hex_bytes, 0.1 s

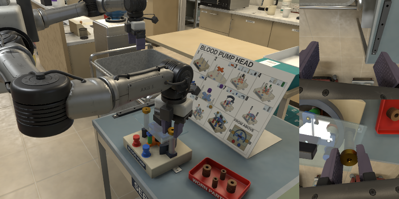R 63 427 595, 0 100 0, 82 0 -57, 26. L -62 313 1098, 0 100 0, 38 0 -92, 94. Base. Camera 563, 0 48 88, 100 1 0

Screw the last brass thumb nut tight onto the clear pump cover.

80180280E800800800FEC800800800800800800000800800800
